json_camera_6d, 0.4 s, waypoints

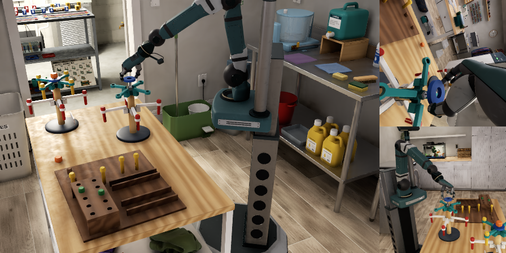R -283 -229 1905, -22 62 76, -87 22 -43, 35, tips 15 12 124, 16 80 125, 7 44 63. Base. Camera 978, 0 -89 -46
{"arm": {"position": [-0.283, -0.229, 1.905], "rotation": [0.436, 0.756, -0.488, -0.873, 0.223, -0.434], "gripper": 0.035, "thumb": [0.015, 0.012, 0.124], "index": [0.016, 0.080, 0.125], "middle": [0.007, 0.044, 0.063]}, "base": [0.000, 0.000, 0.000]}

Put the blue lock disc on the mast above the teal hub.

{"arm": {"position": [-0.283, -0.228, 1.914], "rotation": [0.427, 0.762, -0.486, -0.878, 0.221, -0.425], "gripper": 0.020, "thumb": [0.016, 0.020, 0.123], "index": [0.016, 0.072, 0.124], "middle": [0.007, 0.045, 0.062]}, "base": [0.000, 0.000, 0.000]}
